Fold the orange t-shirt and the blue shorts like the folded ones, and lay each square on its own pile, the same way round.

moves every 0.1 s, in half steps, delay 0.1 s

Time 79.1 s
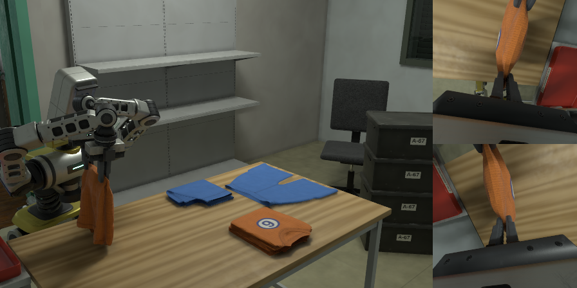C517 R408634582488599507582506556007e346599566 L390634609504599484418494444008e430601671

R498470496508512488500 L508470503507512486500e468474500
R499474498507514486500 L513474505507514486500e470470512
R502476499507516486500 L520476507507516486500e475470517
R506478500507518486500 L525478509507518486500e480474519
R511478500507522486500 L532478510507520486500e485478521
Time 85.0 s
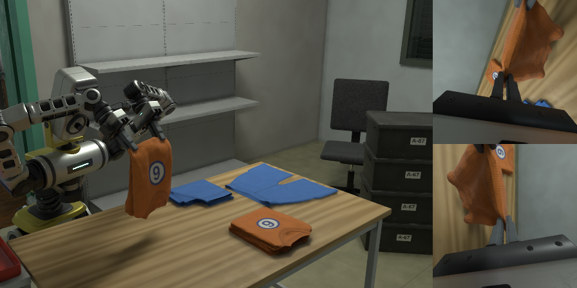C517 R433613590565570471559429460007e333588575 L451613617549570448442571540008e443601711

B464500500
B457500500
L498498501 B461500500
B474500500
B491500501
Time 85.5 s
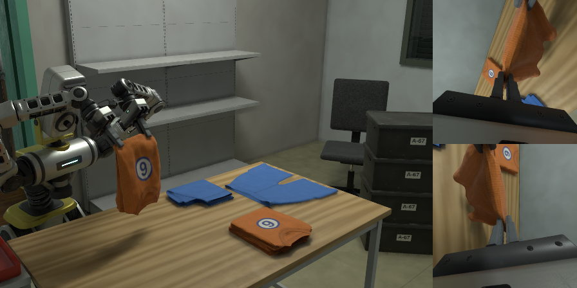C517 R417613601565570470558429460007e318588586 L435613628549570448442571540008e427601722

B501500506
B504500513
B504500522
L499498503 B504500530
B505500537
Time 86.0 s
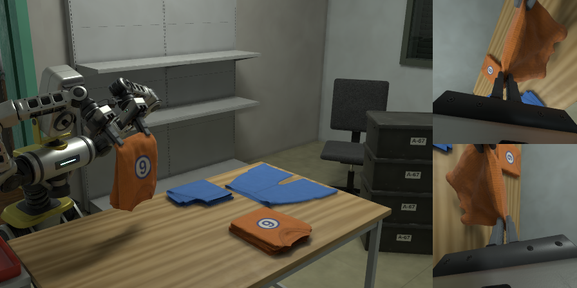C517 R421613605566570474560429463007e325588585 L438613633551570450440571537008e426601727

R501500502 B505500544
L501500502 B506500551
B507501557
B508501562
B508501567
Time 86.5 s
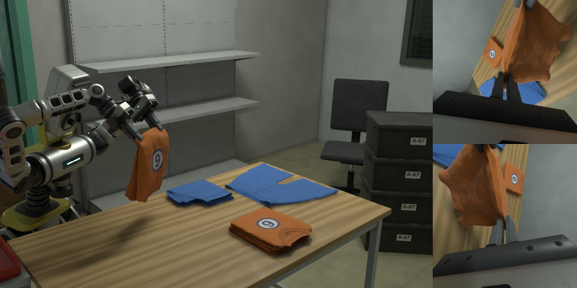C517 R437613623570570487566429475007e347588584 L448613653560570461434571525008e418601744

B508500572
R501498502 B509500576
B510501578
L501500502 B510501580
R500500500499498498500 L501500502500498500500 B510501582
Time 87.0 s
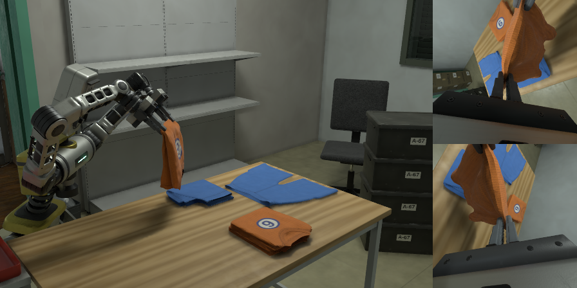C517 R453613653571570507571430494007e378588591 L456613685568570479430571506008e401601764

L498498501 B510501583
R500500500 B510501583
B510501582
B510500581
B510500578
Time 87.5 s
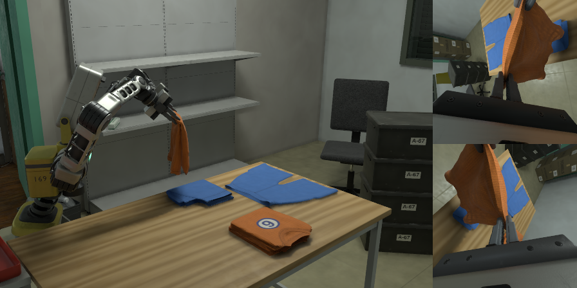C517 R460613691566570529568429517007e409588608 L453613722571570502431571484008e376601780

B509501575
L500500500 B509501571
B508501566
B508500561
R499500498 B507500555
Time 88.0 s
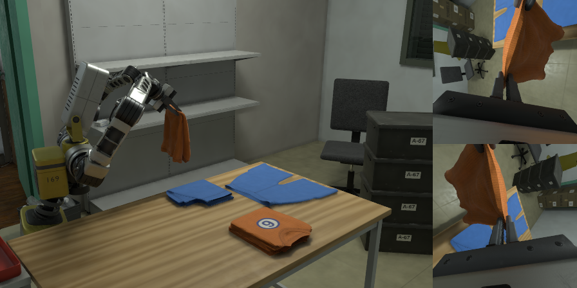C517 R457613723555570545561429535007e429588630 L441613752568570521438571466008e353601787

B506500549
B505500543
L501500497 B504500536
R501500497 B503500528
B503500519
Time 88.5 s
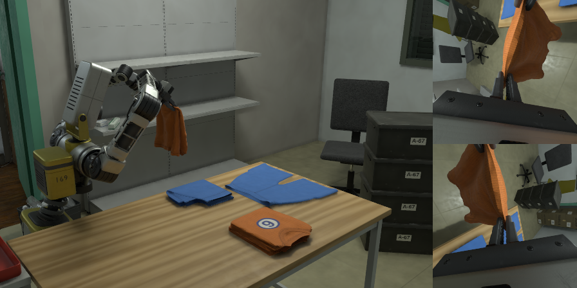C517 R451613742547570554555429544007e438588644 L431613768564570532445571456008e339601788

B502500512
R502500499 L502500499 B501500505
B506500500
B517500499
B530500500
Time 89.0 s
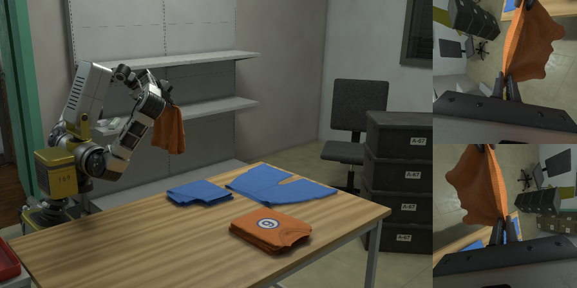C517 R451613746546570555553429546007e442588648 L430613771563570534446571454008e340601789

R503502503498500501500 B541500500
B550500500
B556500500
B561500500
B565500500
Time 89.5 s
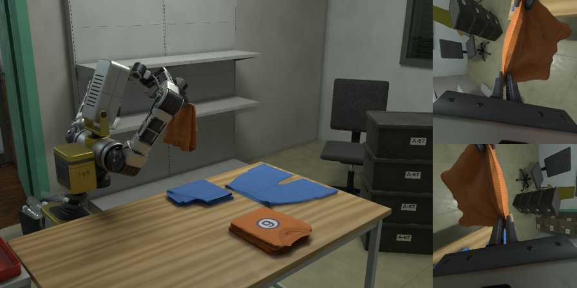C517 R470613763545570555553429546007e462588665 L449613787563570534446571454008e360601807

B566500500
B564500500
B560500500
B555500500
B548500500
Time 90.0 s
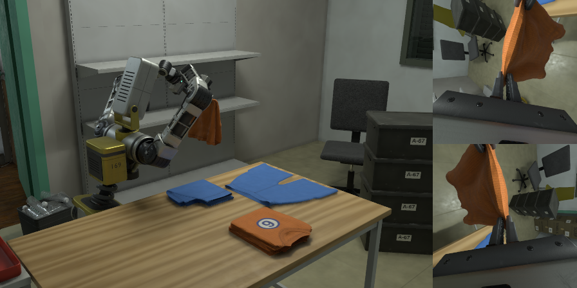C517 R497613785545570555554429546007e488588687 L476613810563570534446571454008e386601829

B538500500
B527500500
L497498499499500498500 B516500500
L497498499 B506500497
B502500486
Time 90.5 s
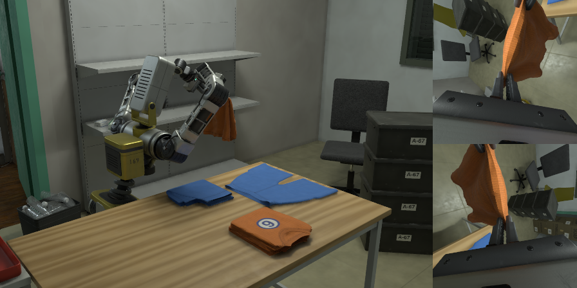C517 R510613796545570555554429546007e498588696 L489614821563570533446571454008e397601838

B504500468
L504500498 B507500453
R504502498 B508500446
R501500497500502500500 L501500497500500500500 B507500451
B505500464
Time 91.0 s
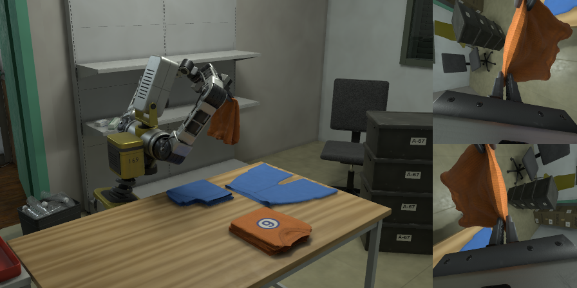C517 R519613784552570549559429539007e495588686 L501613811567570525441571461008e412601840

R499500503500500500500 L498500501 B503500483
R497500503 L497498503
B500500500
B500500498
B500500495
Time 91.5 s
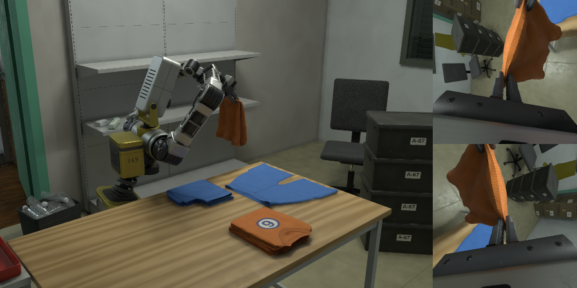C517 R523613777555570545562429534007e493588682 L507613806569570520438571466008e421601841

B501500493
B501500492
B501500491
B502500489
B502500488
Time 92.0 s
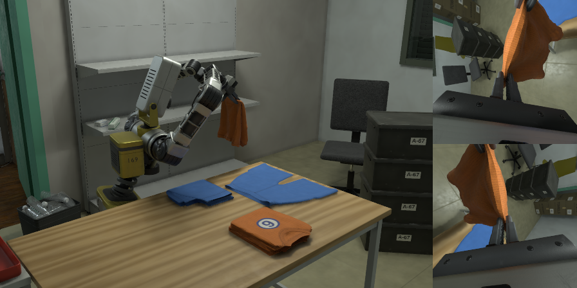C517 R524613774557570543563429533007e491588679 L509613803569570518437571467008e425601841

B502500487
B502500486
B502500485
B502500484
B502500484
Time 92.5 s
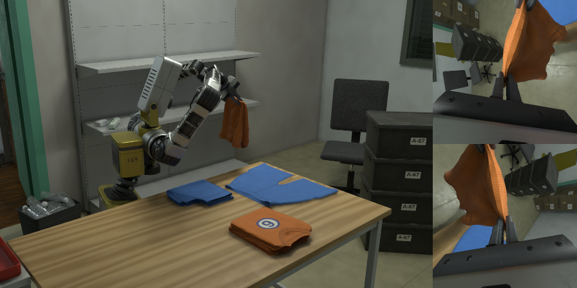C517 R527613769559570540564429529007e489588676 L514613798570570515436571471008e431601840

B502500483
B502500483
B503500483
B503500483
B502500482
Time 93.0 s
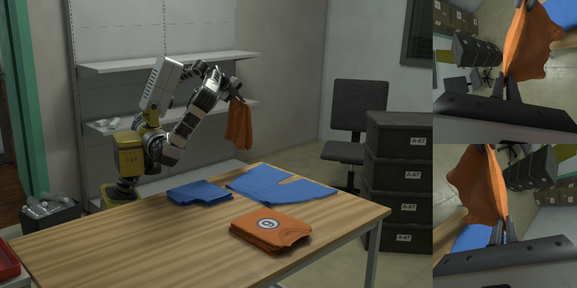C517 R530613762561570536566429525007e487588671 L519613792571570510434571475008e439601840

B502500482
B502500483
B503500483
B503500484
B502500484
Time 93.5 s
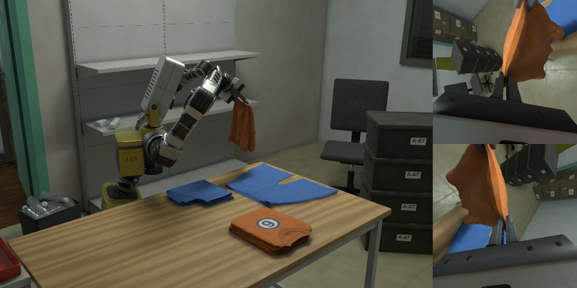C517 R533613755564570532568429521007e484588667 L524613786571570505432571479008e447601838

B502500485
B502500486
B502499487
B501499488
B501500490
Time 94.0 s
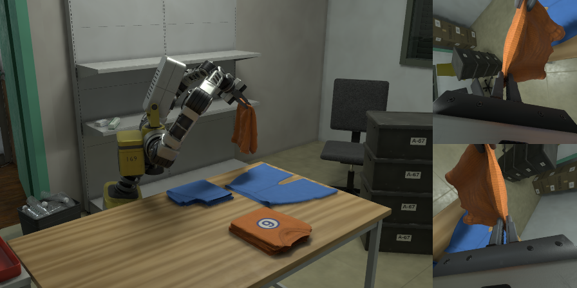C517 R535613748565570529569429517007e481588664 L528613780572570502431571483008e454601836

B501501491
B501500492
B501500493
B501500495
B501500497
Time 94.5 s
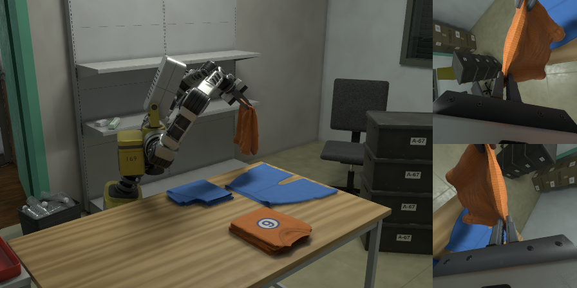C517 R536613745566570527569429515007e479588662 L529613776572570499431571485008e457601836

hold
hold
hold
hold
hold
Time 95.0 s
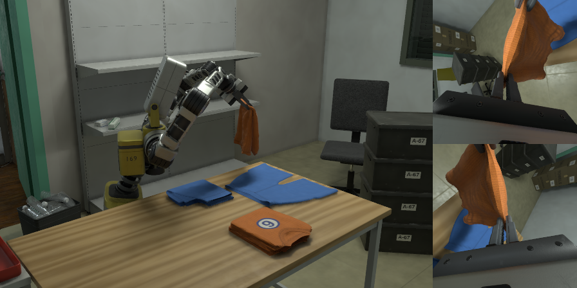C517 R536613745566570526569429515007e479588662 L530613776572570499431571485008e457601836

hold
hold
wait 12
B500500496
B500500489
B500500479
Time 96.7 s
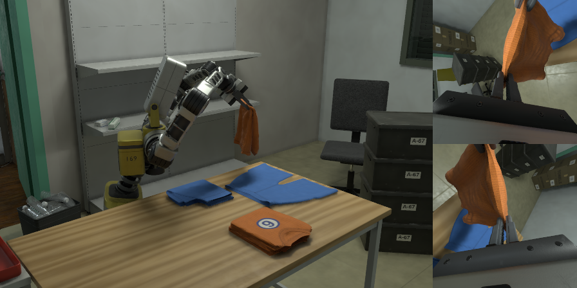C517 R536613743567570525569429514007e478588661 L530613775572570498431571486008e459601835

B500500470
R499500498 L501500497 B500500461
B500500453
B500500445
B500500438
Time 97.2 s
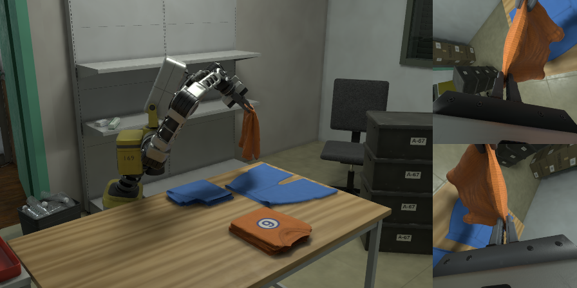C517 R536613724570570515571429503007e466588653 L535613757570570487429571497008e474601827

R499500498 B500500432
L499500498 B500500428
B500500424
B500500421
R500500500500502500500 B500500420
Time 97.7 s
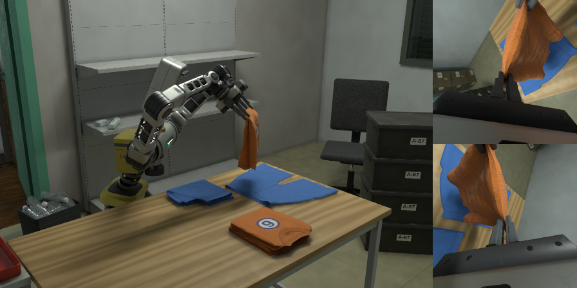C517 R528613692571570495569429483007e441589643 L536613723564570468431571517008e497601808

B500500419
L500500500500502500500 B500500420
B500500422
R500498500500500500505 B500500425
B500500429
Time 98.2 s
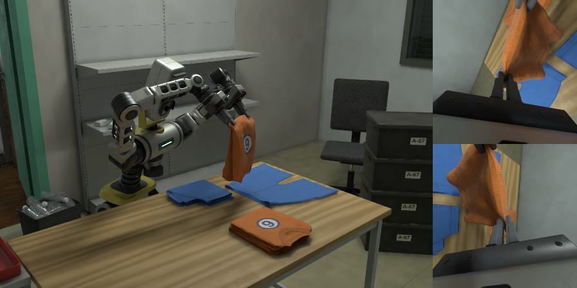C517 R510613662566570474560429463006e412588640 L527613689551570450439571537008e515601782

R500500500 B500500434
B500500440
L501498502 B500500446
B500500454
B500500463
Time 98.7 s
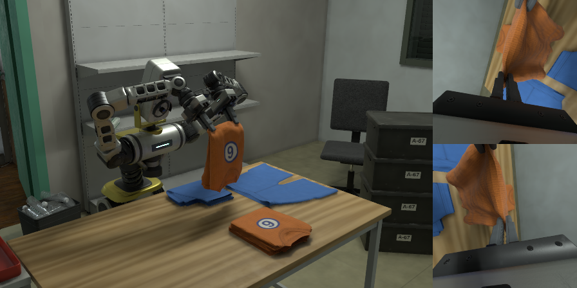C517 R492613643559570460551429451006e392588644 L514613667539570440449571549008e523601760

L501500502 B500500472
R501500502 B500500481
B500500490
R503500501 L501500502 B504500497
B514500500
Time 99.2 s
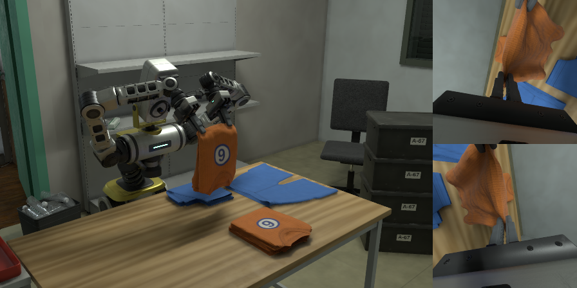C517 R486613639556570456548429448006e386588646 L510613661535570438452571552008e524601753

B521500501
R503502497 B518500500
hold
hold
hold
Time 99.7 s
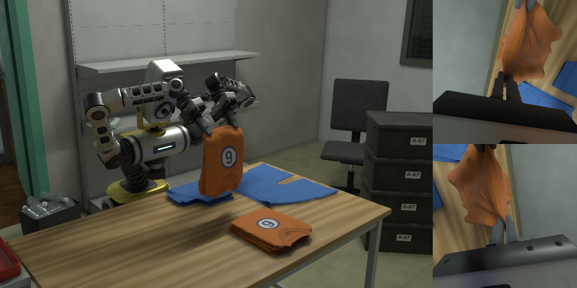C517 R491613634556570456548429448006e391588641 L515613656535570438452571552008e529601748

hold
hold
hold
hold
hold
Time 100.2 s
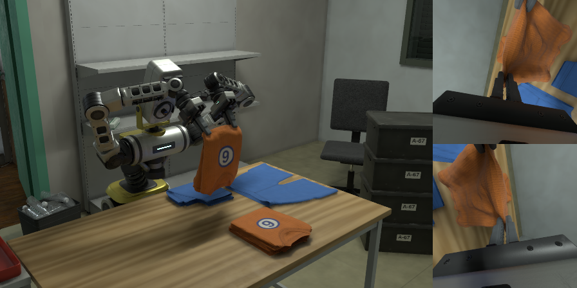C517 R491613634556570456548429448006e391588641 L514613656535570438452571552008e529601748

hold
hold
hold
hold
hold
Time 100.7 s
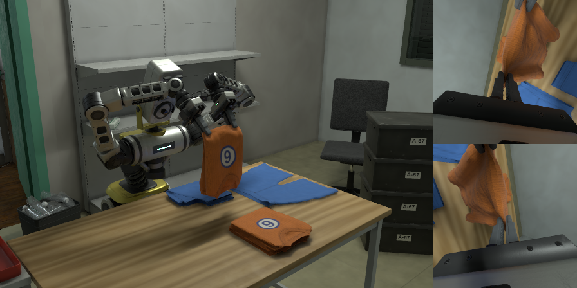C517 R491613634556570456548429448006e391588641 L514613656535570438452571552008e529601748

hold
hold
hold
hold
hold
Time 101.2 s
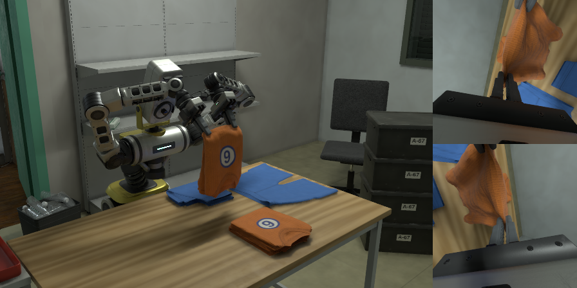C517 R491613634556570456548429448006e391588641 L514613656535570438452571552008e529601748

hold
hold
hold
hold
hold
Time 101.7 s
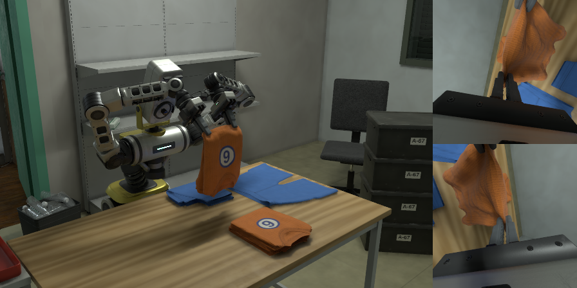C517 R491613634556570456548429448006e391588641 L514613656535570438452571552008e529601748

hold
hold
hold
hold
hold
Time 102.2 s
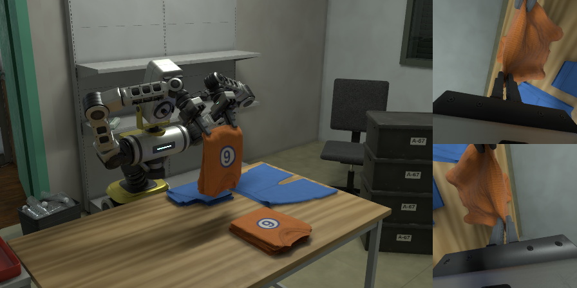C517 R491613634556570456548429448006e391588641 L514613656535570438452571552008e529601748

hold
hold
hold
hold
hold
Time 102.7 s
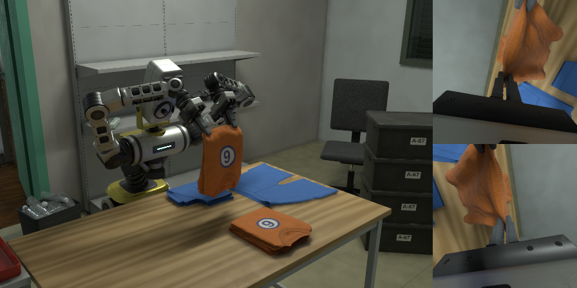C517 R491613634556570456548429448006e391588641 L514613656535570438452571552008e529601748

hold
hold
hold
hold
R510500492497500497500 L510500492497500497500
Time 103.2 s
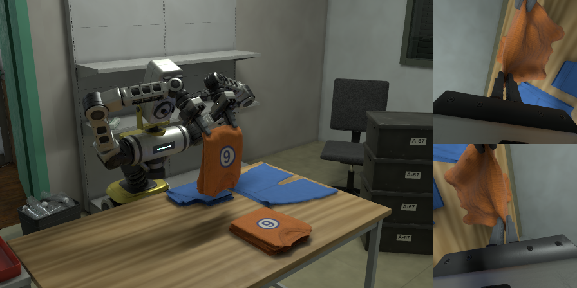C517 R491613634556570456548429448006e391588641 L514613656535570438452571552008e529601748

R518500482495500493500 L521502483495500493500
R524502475495500493500 L527504476494500492500
R526502474492500492500 L528502473492500492500
R530502473490500491500 L529502471491502493500
R533502469490500491500 L533502469490502491500
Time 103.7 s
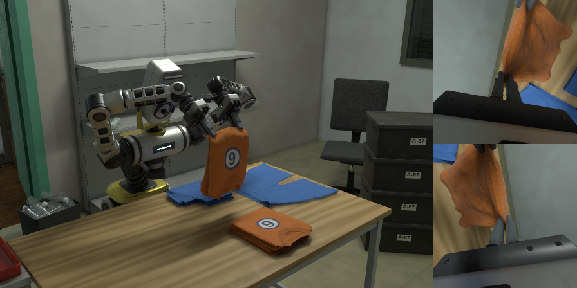C517 R497614628561564452543423453006e394589640 L521614650539563433457577547008e530604747

R534502467491500489500 L536504468490500491500
R535504464491500489500 L537504465489500489500
R539504462489500489500 L539504462489500489500e505510491
R542504461486500488500 L540504460487500490500e504510490
R542506459486500488500e523506497 L542506459486500488500e505514487
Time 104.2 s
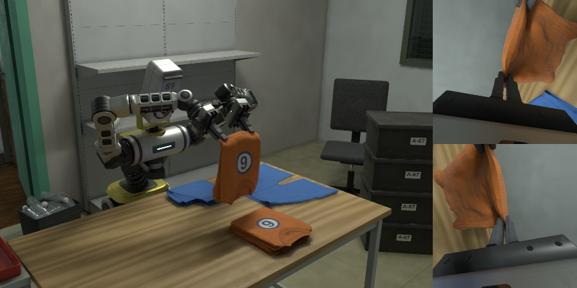C517 R506615619566554447536416459006e398591638 L531615641544554428463584540007e532607745

R543506456488500488500e524508496 L543508456486502488500e507518484
R544506454488500488500 L544506456486502488500
R544508456486498488500 L546508455486500488500
R544508456486498488500 L546508453486500488500
R546508453488500486500 L546508453486500488500
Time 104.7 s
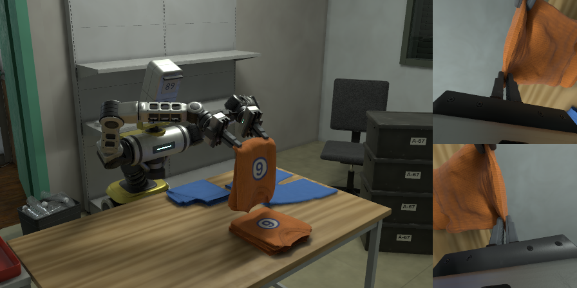C517 R520617606572539442526408471006e408596635 L544617627549538422474592529007e534613739

R546508453488500486500 L546508453486500488500
R546510453486498488500 L546508453486500488500
R546510453487498490500 L546510453489500489500e499520470
R544510454489498489500 L546512453489500489500e496518469
R542510455489500489500 L544510456487500490500
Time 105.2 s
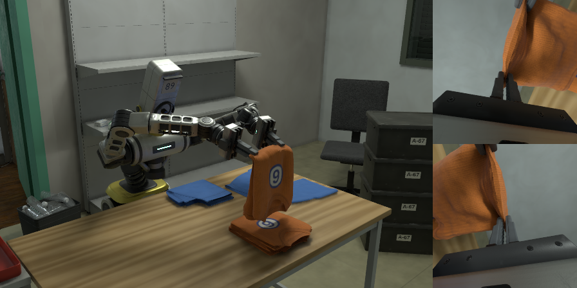C517 R532620593576524439516403482006e419603632 L557620614552524418484597519007e534619730

R540512455489500489500 L541512457487502490500
R539512458489500489500 L539514458489500489500
R537512459489498489500 L540512460490500491500
R536512461490498491500e540538503 L538512461490500491500
R535512464492498490500 L535512464490500491500
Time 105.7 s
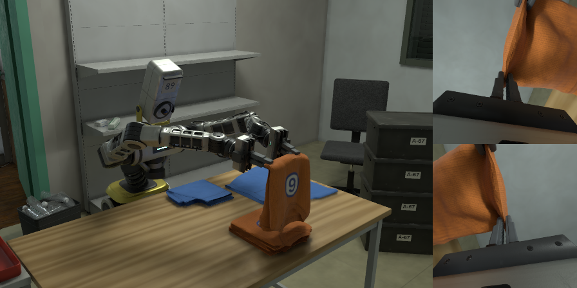C517 R542623582578513438509401490006e428612631 L567623604553513416491599510007e533625723

R534510467492500492500 L531512465491500493500
R529512466492500492500 L530510468493500494500
R526510470493500494500 L529510471493500494500
R525510470493500494500 L525510472493500494500
R524508475493500494500 L522510476493500494500
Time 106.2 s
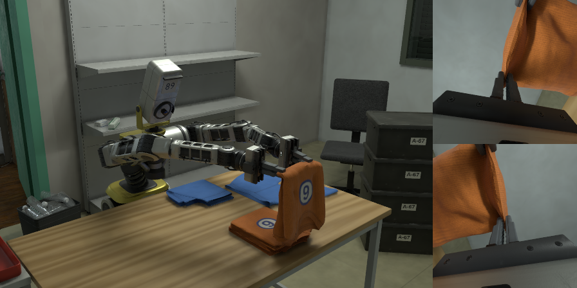C517 R551626573579503438502400497006e441627635 L576626594553503415498600502007e526634710

R519508479494500496500 L519508479494500496500
R511502489 L512504488
hold
L500496500
hold
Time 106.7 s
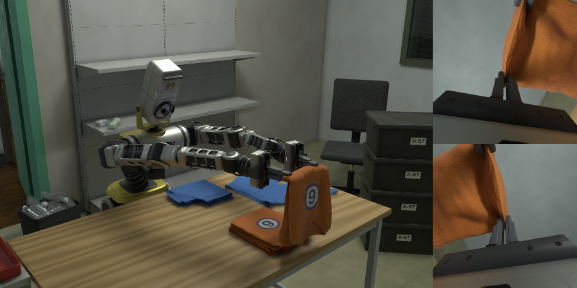C517 R554627570579500438500400500006e447633639 L578628591553500415500600500007e521636704

hold
hold
hold
L500500500
hold
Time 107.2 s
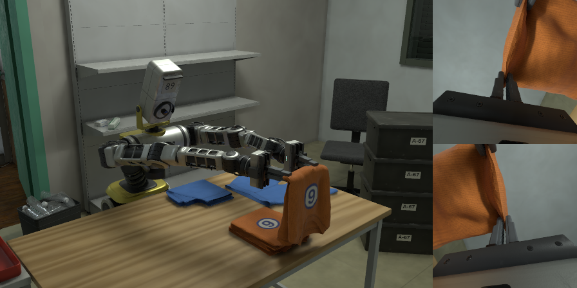C517 R554628570579500438500400500006e447633639 L578627591553500415500600500007e521636704

hold
hold
hold
hold
hold
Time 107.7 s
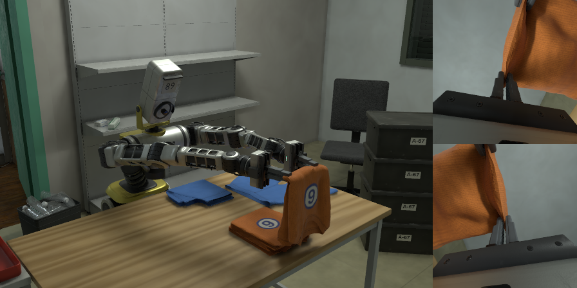C517 R554627570579500438500400500006e447633639 L578628591553500415500600500007e521636704

R499508498 L500508500
R499516498 L500516500
R500522500 L500520500
R500522500 L500520500
R498522501 L500522500
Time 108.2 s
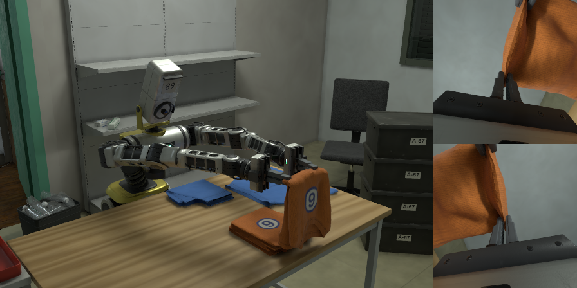C517 R554632570579500438500400500006e446634637 L578632592553500415500600500007e523639705

R499522503 L499522503
R495518504 L496520506
R492516508 L493518509
R485512517503498501500 L485514515503500501500e527496528
R478510526503498503500 L478510524503500503500
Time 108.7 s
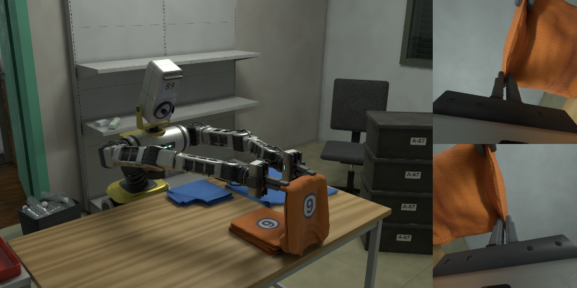C517 R552637572579501439501400499006e441633632 L576637593553501415499600501007e528641710

R474510530504500505500 L474510530504500505500
R474516530504500505500 L473514533504500505500
R474520530506500504500 L474518530506500504500
R475520528506500504500 L475520528506500504500
R477522527506500504500 L477522527506500504500
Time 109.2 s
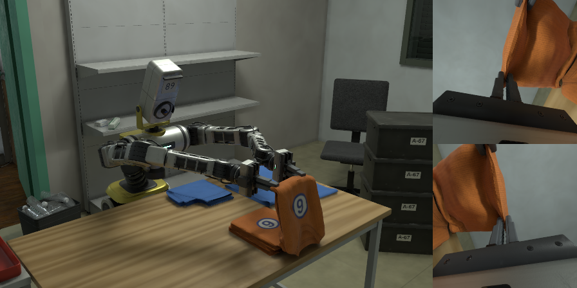C517 R545641580579507439505400494006e431627626 L569641602553507416495600505007e535640720

R477522527504502505500 L478524526506500504500
R478524526505502507500 L478526526506500504500
R479526524507500506500e483486496 L478526524505500507500
R479526522506500504500 L479526524505500507500
R481526523506502504500 L481524523506500504500
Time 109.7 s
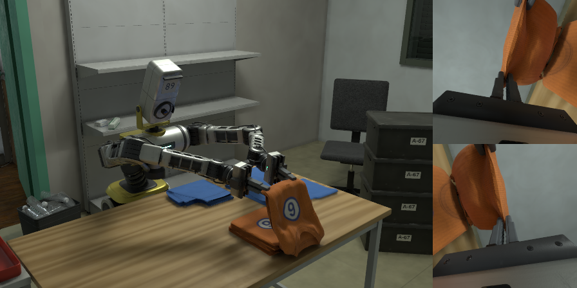C517 R538648587578514439509401489006e425624623 L563648609553514416490599510007e539641727

R482524520506502504500 L484522519506500504500
R484520519504500505500 L486522519506500504500
R485518517504500505500 L485520515504500505500
R488516514504502505500 L488516514503500503500
R492510508 L493510509
